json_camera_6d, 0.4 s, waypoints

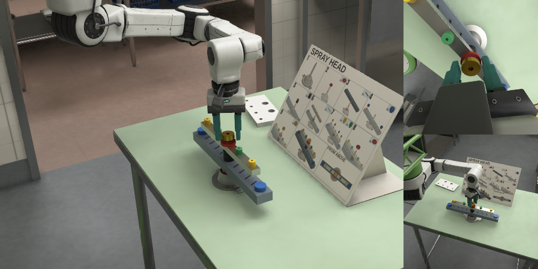R 68 -1 1658, 6 88 47, 100 -3 -8, 42. Base. Camera 935, -6 -88 -47
{"arm": {"position": [0.068, -0.001, 1.658], "rotation": [0.059, -0.476, 0.877, 0.996, -0.027, -0.082], "gripper": 0.042}, "base": [0.000, 0.000, 0.000]}

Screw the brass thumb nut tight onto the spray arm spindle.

{"arm": {"position": [0.068, 0.000, 1.657], "rotation": [0.057, -0.476, 0.878, 0.996, -0.028, -0.080], "gripper": 0.026}, "base": [0.000, 0.000, 0.000]}
